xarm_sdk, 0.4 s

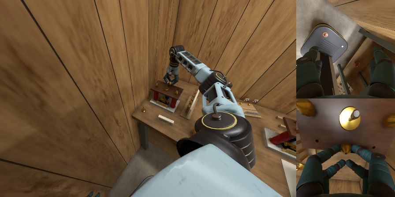R 456 -593 935, 0 1 -100, 92 40 0, 22, tips 18 -19 130, 19 20 131, -19 8 127, -19 -7 127. L 240 171 709, 11 -37 -92, 67 -65 34, 112, tips 19 66 131, 19 -66 131, -19 -66 131, -19 66 131. Base. Head -42 45. Camera 112 -56 1375, 53 -47 -71, -67 -74 0
right.set_servo_cartesian([455.5, -592.9, 935.0, 180.0, -0.3, 113.4])
right.set_gripper_position(170)
right.move_thumb(18.2, -18.7, 130.3)
right.move_index(18.6, 19.9, 130.8)
right.move_middle(-18.6, 7.6, 127.4)
right.move_ring(-18.6, -7.4, 127.5)
left.set_servo_cartesian([239.5, 170.6, 709.4, 159.5, 10.4, 42.0])
left.set_gripper_position(850)
left.move_thumb(18.6, 66.1, 131.1)
left.move_index(18.6, -66.1, 131.0)
left.move_middle(-18.6, -66.1, 131.0)
left.move_ring(-18.6, 66.1, 131.0)
base.move(0.0, 0.0, 0.0)
head.move(-41.9, 44.9)

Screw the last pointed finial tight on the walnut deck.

right.set_servo_cartesian([466.3, -581.2, 935.5, 180.0, 0.1, 163.8])
right.set_gripper_position(235)
right.move_thumb(18.2, -23.3, 131.3)
right.move_index(18.6, 23.7, 130.8)
right.move_middle(-18.6, 22.6, 130.8)
right.move_ring(-18.6, -22.3, 130.8)
left.set_servo_cartesian([239.4, 170.5, 709.5, 159.5, 10.3, 42.0])
base.move(-0.1, 0.0, 0.0)
